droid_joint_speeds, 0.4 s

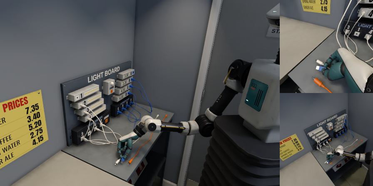R joints 14 4 83 22 -51 27, 565 -186 23, 18 56 -81, 94 -34 -2, 0, tips 16 37 124, 16 55 124, 7 44 70, -9 40 62, -21 40 56. Torso joints 457. Base. Camera 631 581 701, -16 -91 -38, -99 15 6

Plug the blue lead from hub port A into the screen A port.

[-0.08, -0.01, 0.10, -0.08, 0.01, 0.11, 1.00, 0.001, 0.007, -0.003, 0.001, -0.009, -0.002, 0.000, 0.000, -0.007, -0.001, 0.001, -0.010, -0.001, 0.002, -0.006, 0.000, 0.000, 0.000, 0.000]
